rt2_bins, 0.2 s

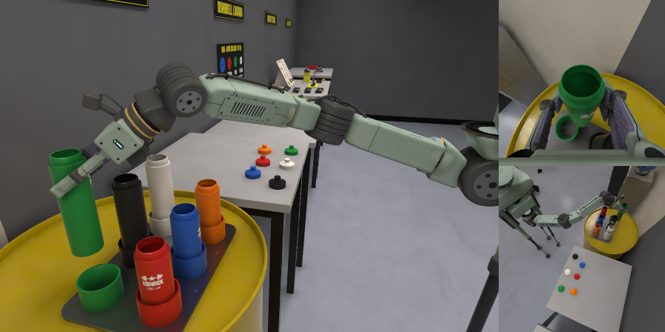R 853 563 227, 60 54 -58, 67 -74 0, 54. Base. Camera 342 811 452, 48 -79 -39, -85 -52 0

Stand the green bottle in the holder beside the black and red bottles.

0 104 138 123 128 127 136 171 128 128 128
